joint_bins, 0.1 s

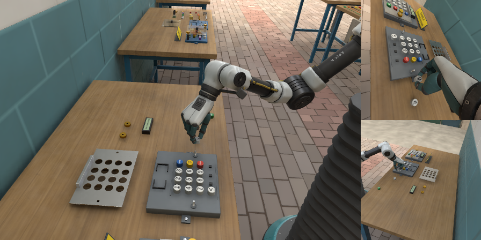R joints 28 20 89 32 -81 -19, 566 -319 72, 0 0 -100, 94 35 0, 7, tips 15 31 124, 16 61 125, 7 44 63, -10 41 57, -21 41 51. Torso joints 402. Base. Camera 914 244 608, -37 -73 -58, -90 44 2

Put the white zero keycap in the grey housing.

131 115 127 115 127 128 0 128 128 128 128 128 128 128 129 128 127 129 127 128 129 127 128 128 128 128
